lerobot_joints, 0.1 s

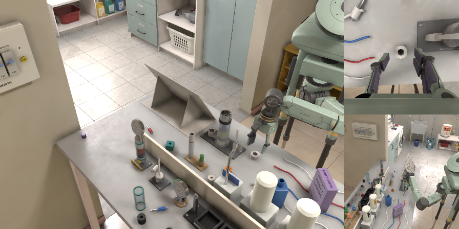R joints -49 102 70 123 77 96 -62, 621 -104 956, 15 -4 -99, -25 -97 0, 61. Torso joints 620. Base. Camera 1626 188 1944, -61 -47 -64, -60 80 -1
{"j1.pos": -49.4, "j2.pos": 101.8, "j3.pos": 69.6, "j4.pos": 123.5, "j5.pos": 76.7, "j6.pos": 95.8, "j7.pos": -62.3, "grip.pos": 51, "t1.pos": 620.3, "forward.pos": 0.0, "left.pos": 0.0, "turn_left.pos": 0.0}

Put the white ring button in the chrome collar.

{"j1.pos": -49.7, "j2.pos": 100.7, "j3.pos": 71.5, "j4.pos": 124.2, "j5.pos": 78.6, "j6.pos": 94.6, "j7.pos": -62.1, "grip.pos": 51, "t1.pos": 620.2, "forward.pos": -0.1, "left.pos": -0.1, "turn_left.pos": 0.0}
